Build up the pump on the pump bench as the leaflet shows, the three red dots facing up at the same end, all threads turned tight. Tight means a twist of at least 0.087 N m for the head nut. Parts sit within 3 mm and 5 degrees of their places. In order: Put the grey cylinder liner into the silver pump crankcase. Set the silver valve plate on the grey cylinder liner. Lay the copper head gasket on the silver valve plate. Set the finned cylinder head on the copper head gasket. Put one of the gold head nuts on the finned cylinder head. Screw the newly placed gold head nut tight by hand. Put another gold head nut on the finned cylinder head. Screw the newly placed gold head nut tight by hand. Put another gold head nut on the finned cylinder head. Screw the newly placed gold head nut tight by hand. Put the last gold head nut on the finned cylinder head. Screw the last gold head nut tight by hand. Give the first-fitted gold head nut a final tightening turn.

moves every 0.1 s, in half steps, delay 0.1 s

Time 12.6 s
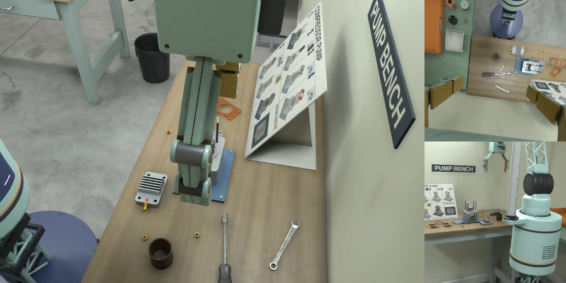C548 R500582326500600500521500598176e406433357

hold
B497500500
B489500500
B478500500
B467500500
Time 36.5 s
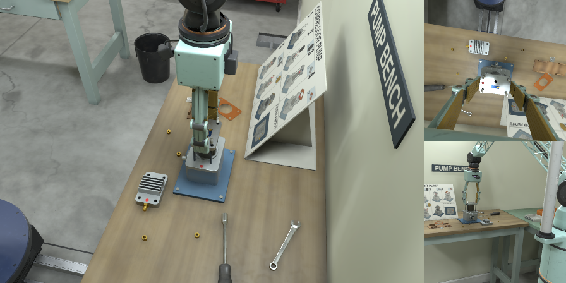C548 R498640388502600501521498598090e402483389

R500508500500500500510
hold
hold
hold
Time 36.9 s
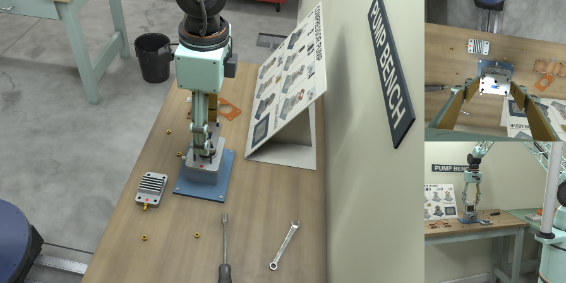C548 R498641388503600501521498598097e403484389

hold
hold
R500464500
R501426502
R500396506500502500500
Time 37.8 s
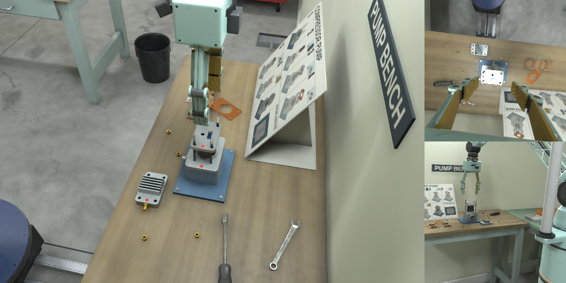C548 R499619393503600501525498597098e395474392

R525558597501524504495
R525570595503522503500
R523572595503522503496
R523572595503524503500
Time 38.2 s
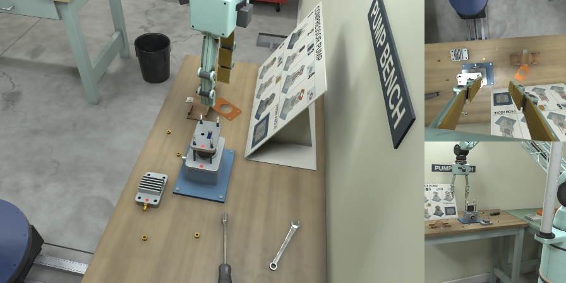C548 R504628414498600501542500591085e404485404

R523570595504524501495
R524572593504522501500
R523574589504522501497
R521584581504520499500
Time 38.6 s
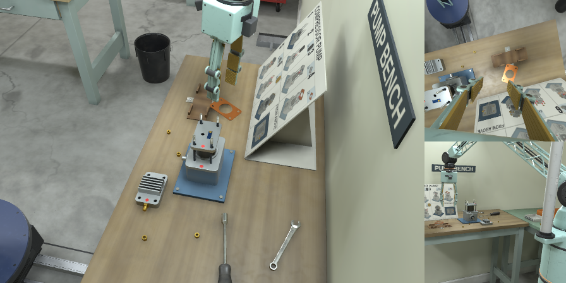C548 R509644435495600502558501582076e412500416

R516592566504516499500
R510586543504510499500
R505570519
R501538504
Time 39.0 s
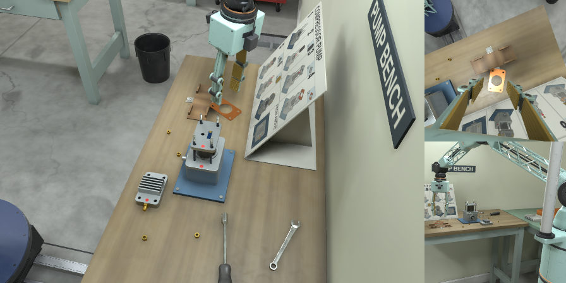C548 R512662449493600503567502574073e419517424

R500512500
hold
hold
hold
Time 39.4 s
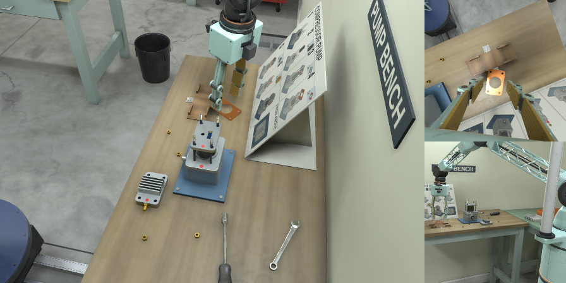C548 R512667450494600504567501574073e420519424

hold
R508514492485502483500
R515526486473502470500
R511526495478500475500
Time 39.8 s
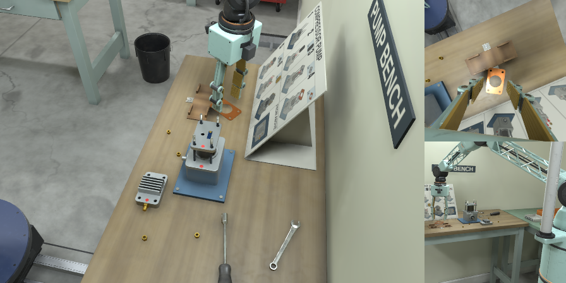C548 R513668448499600501568500573073e419517426

R507524494486500485500
R503520497
R501512502
R502506499
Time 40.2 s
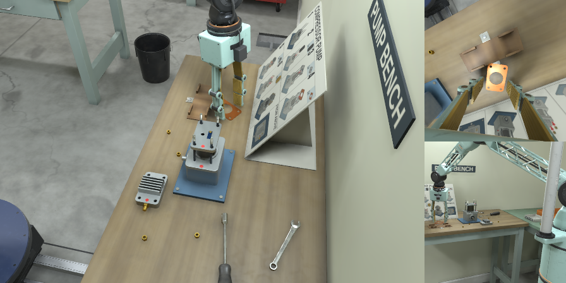C548 R515673447511599490568500573073e417516431

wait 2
R500504500500500500490
R500504500500500500490
R500504500500500500490
R500506500500500500483
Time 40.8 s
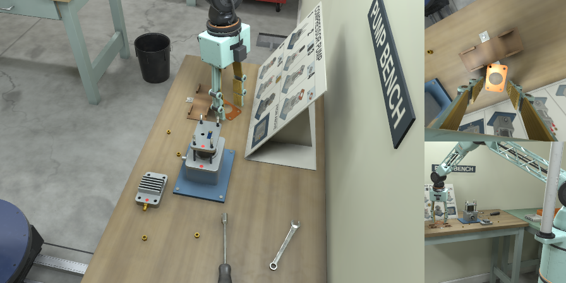C548 R515674447511599490568500573068e417516431

hold
hold
hold
hold
R500506500500500500490
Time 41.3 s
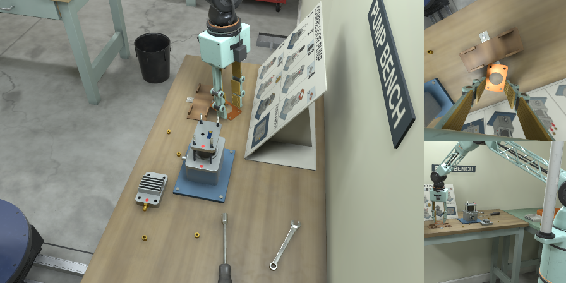C548 R515674447511599490568500573057e417516431

hold
hold
R499472498
R498438492500502500500
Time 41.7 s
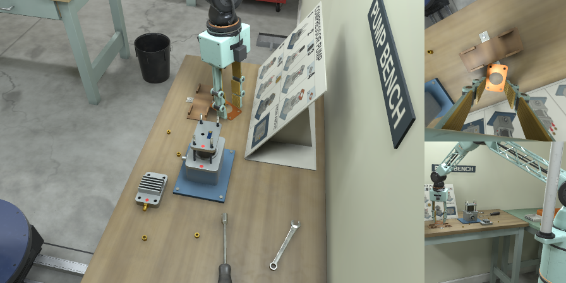C548 R515673447511599490568500573057e417516431

R493406481500510500500
R491402467498516501500
R485408446499526502500
R479416431499534502500
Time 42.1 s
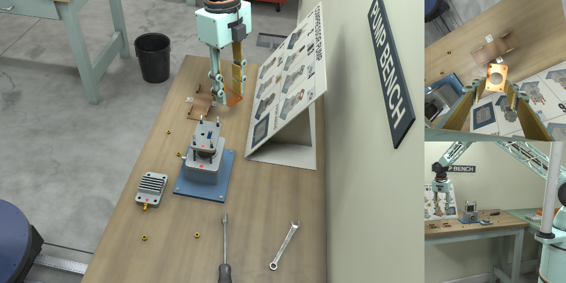C548 R513654442512599489574499567057e411503428

R475428418496538501500
R473434412496542501500
R475438409496544501500
R475438409495544504500
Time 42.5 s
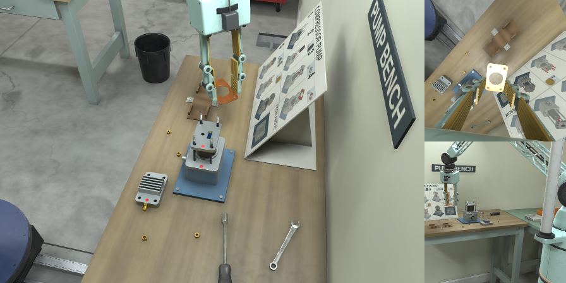C548 R508638424509598485591498542057e405490419

R473438410495544504500
R472440408495544504500
R472440408495544504500
R472448408495544504500
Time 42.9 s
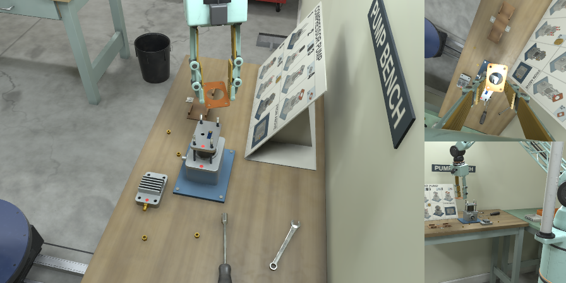C548 R502625404504598482599498510057e400481409

R475482409495542504500
R477520419495538504500
R486548450495524504500
R495554481
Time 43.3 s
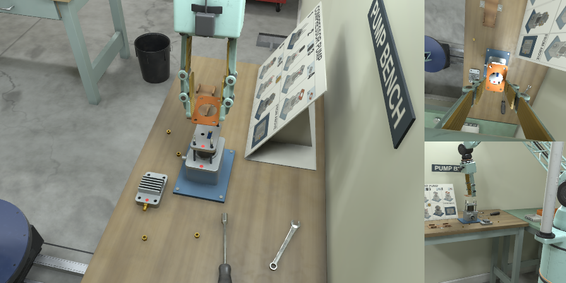C548 R497623386497598480598499481057e399478399

R499534498
R500512500
R498498501
hold
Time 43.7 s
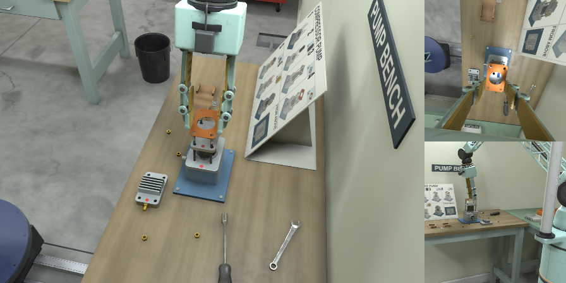C548 R497629385496597478598500480057e402482399

hold
R500500500500502500500
hold
hold
hold
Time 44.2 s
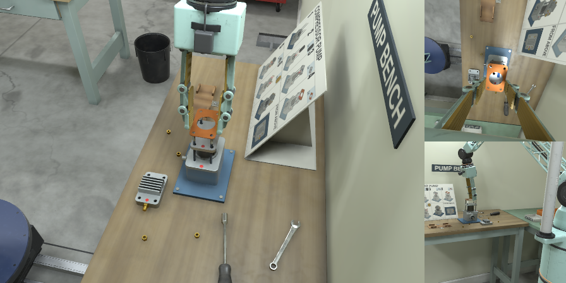C548 R497629385496598478598499479057e402482399

R499502498
R499506498
R502508499
R502506499
R500504500
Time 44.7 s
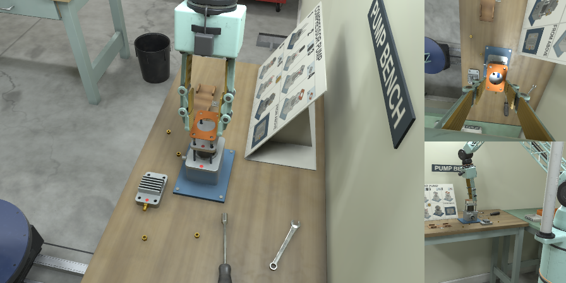C548 R497631385496598478598500479057e402483398

R498506501
R500508500
R500510500
R500510500
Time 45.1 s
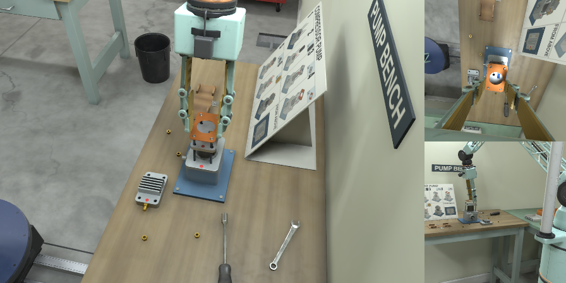C548 R497632385496598478598499479057e403483399

R500510500
R500510500
R500510500
R500510500
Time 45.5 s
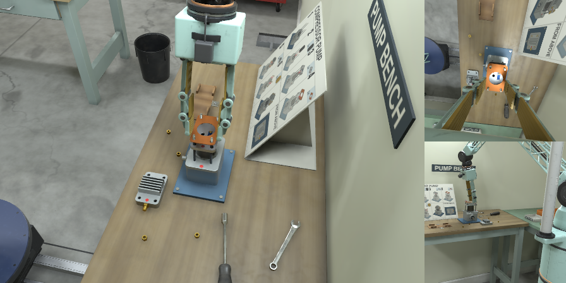C548 R497634385496598478598500479057e403484399

R500510500
R500512500
R500510500
R500510500
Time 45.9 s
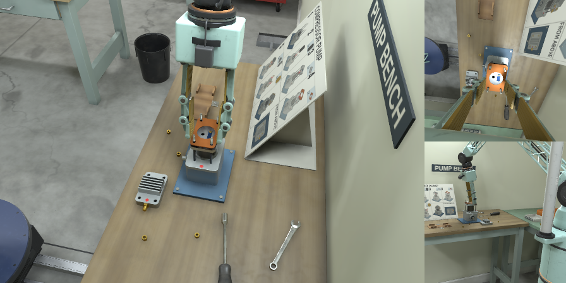C548 R497637385496597478598500479057e404486399

R500510500502500499511
hold
R500500500500500500500
hold
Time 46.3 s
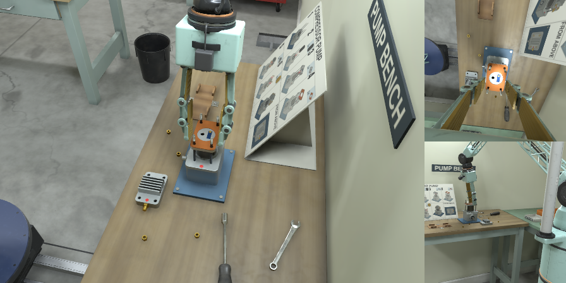C548 R497638385496598479598500479068e405486398

hold
hold
hold
hold
R500466500
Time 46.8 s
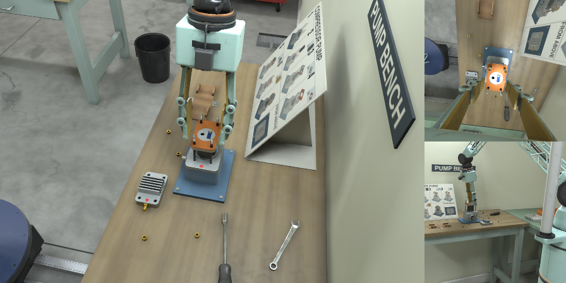C548 R497638385496598479598500479068e405486398

R496430499
R477408492504500499500
R458420483508500500504
R430464472514500498500
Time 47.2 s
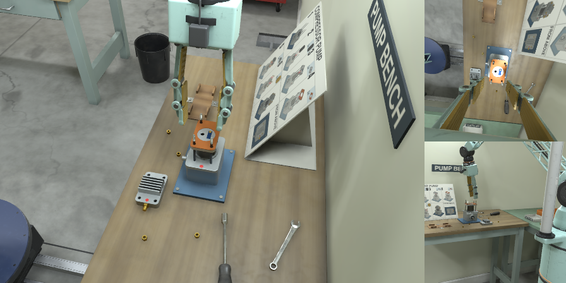C548 R494624384497598480598499479068e399479398

R411516465518500499506
R408552461518500499500
R414566466518500499500
R428580472516500500500
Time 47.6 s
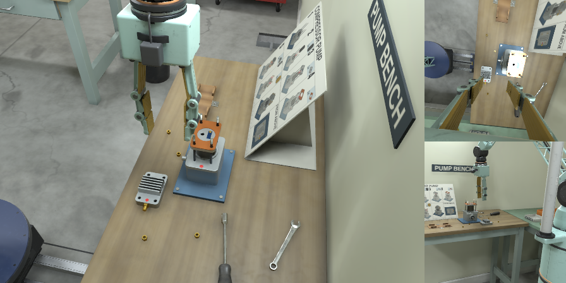C548 R476628377500600492598498479074e388466388

R445596476513500501500
R467608486
R484606494502500501500
R496592499
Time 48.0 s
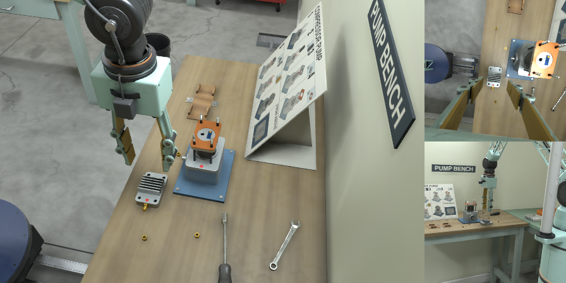C548 R465649372500600499598500479074e391470380

R499568498
R498534501500500500500
R500510500
R500498500
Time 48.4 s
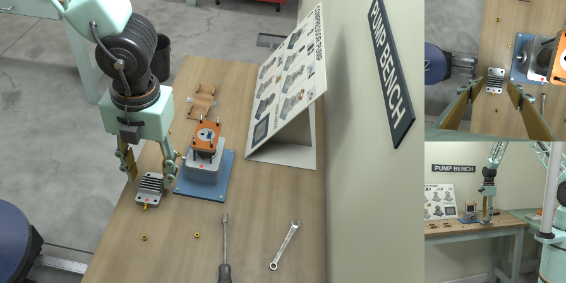C548 R465662372499600500598500480074e399480379

hold
hold
R498512501
R498522501500500500497
R500528500
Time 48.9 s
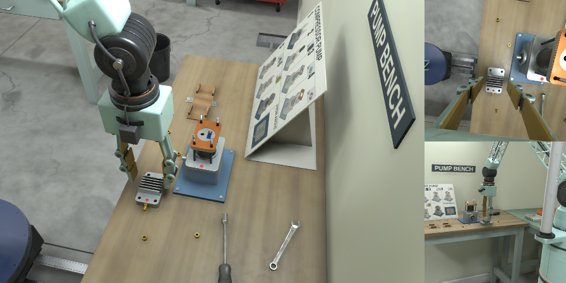C548 R465663372500600500598500480074e400480379

R500526500500498500494
R500526500
R500526500
R498526501
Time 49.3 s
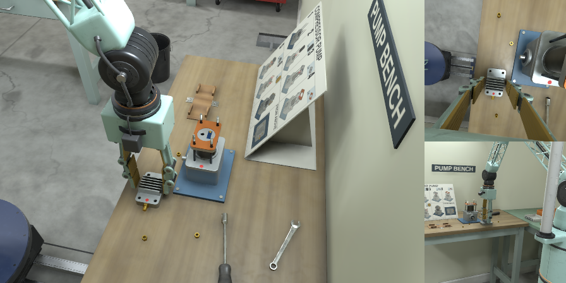C548 R465669372499600500598500480068e403484379

R498526501
R500514500
R500504500499500498497
hold
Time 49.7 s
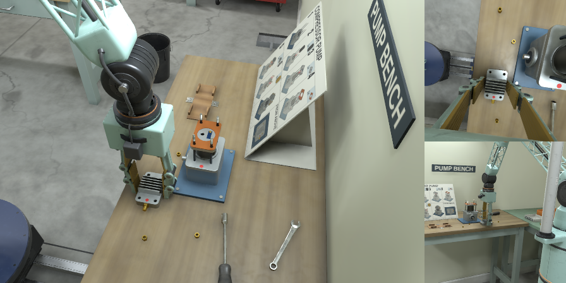C548 R465674372499600500598500480068e405487379

hold
hold
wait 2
R500500500500500500486
hold
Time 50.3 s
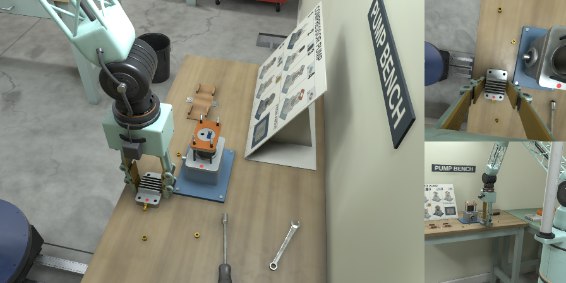C548 R464674372500600499598500480065e405487379

hold
hold
hold
hold
R500462500500500500490
